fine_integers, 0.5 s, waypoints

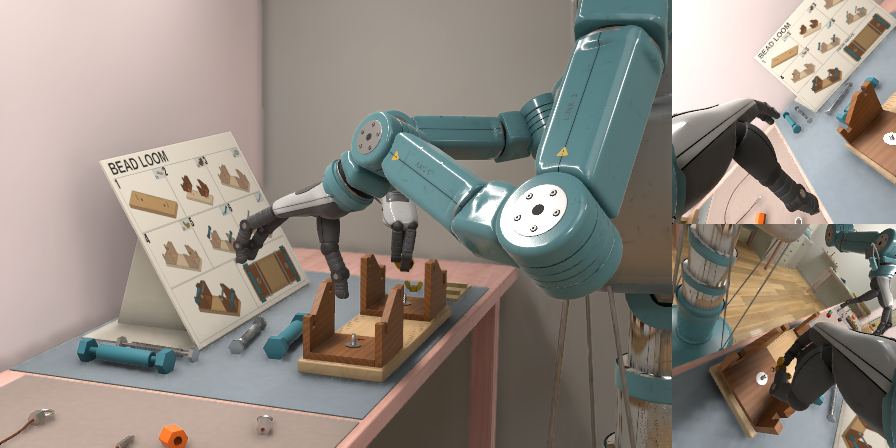R 400 -110 82, 0 0 -100, -37 93 0, 2, tips 18 34 106, 19 57 108, 7 44 63. L 431 240 153, 21 -4 -98, -96 17 -21, 96, tips 15 24 116, 21 -117 118, 4 -118 119. Base. Camera -91 1437 471, 36 -92 -19, -93 -36 0
39993,-11003,8159,5949,-30844,4,224,1785,3370,10629,1852,5743,10804,655,4446,6310,43067,23988,15272,-19296,22926,-2422,9600,1522,2376,11646,2143,-11702,11757,408,-11789,11878,0,0,0

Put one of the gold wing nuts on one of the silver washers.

39984,-10990,6334,6707,-30698,27,0,1849,3682,10438,1927,5325,10598,654,4396,6371,43056,23991,15268,-19293,22927,-2426,9600,1526,2387,11641,2146,-11712,11709,416,-11733,11867,-5,-6,0
